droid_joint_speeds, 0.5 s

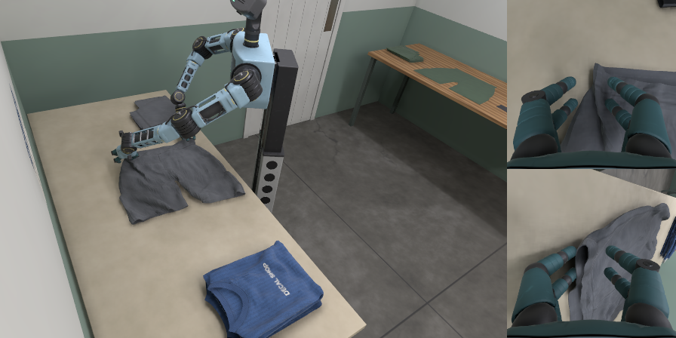R joints 61 42 -112 92 116 -39 -94, 316 -79 40, -30 57 -76, -37 67 64, 39, tips 18 -28 131, 19 27 131, -19 27 131, -19 -28 131. L joints 57 18 -92 38 -59 34 -158, 609 94 40, 29 -54 -79, -88 -47 0, 43, tips 19 30 131, 19 -29 131, -19 -29 131, -19 29 131. Torso joints 837. Base. Camera 205 1463 1148, -13 -76 -64, -99 7 12

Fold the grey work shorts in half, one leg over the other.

[0.31, 0.13, -0.15, 0.30, -0.30, -0.02, 0.42, 0.57, 0.000, -0.009, 0.000, 0.000, 0.005, 0.000, 0.000, 0.007, 0.000, 0.000, -0.008, 0.000, 0.38, 0.35, -0.41, 0.68, -0.27, -0.04, 1.00, 0.57, 0.000, 0.005, 0.000, 0.000, -0.004, 0.000, 0.000, -0.004, 0.000, 0.000, 0.005, 0.000, 0.000, 0.000, 0.000, 0.000]
